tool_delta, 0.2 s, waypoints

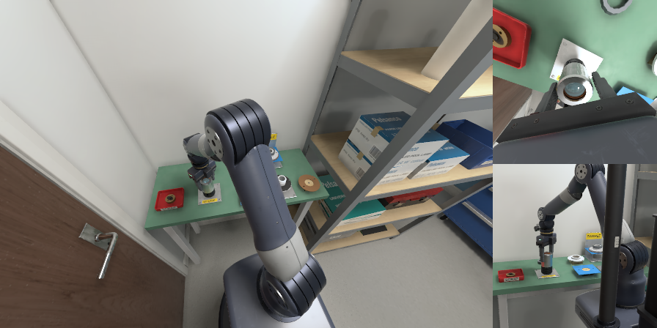R -181 601 454, 0 100 0, 61 0 80, 65. Base. Camera 692, 0 72 69, 100 0 0

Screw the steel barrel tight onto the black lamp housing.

R500500500500500473500 B500500500
